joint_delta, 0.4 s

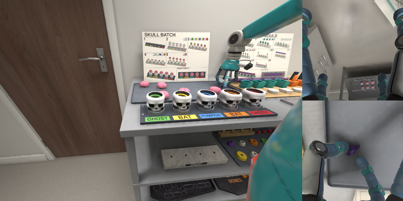R joints 11 102 -44 72 115 -64 -43, 283 -726 27, 0 1 -100, 96 28 0, 20, tips 0 -17 123, 96 0 109, 0 16 123, -92 0 112. L joints 91 88 -69 110 -69 99 -46, 396 370 265, 0 0 -100, 0 -100 0, 126, tips 0 73 123, 73 0 123, 0 -73 123, -73 0 123. Torso joints 474. Base. Head -41 29. Camera 144 -60 214, 66 -58 -48, -66 -75 0

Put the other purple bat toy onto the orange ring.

R497492498500493513506492t500504500i499500500m500496500r496500496 B500500500
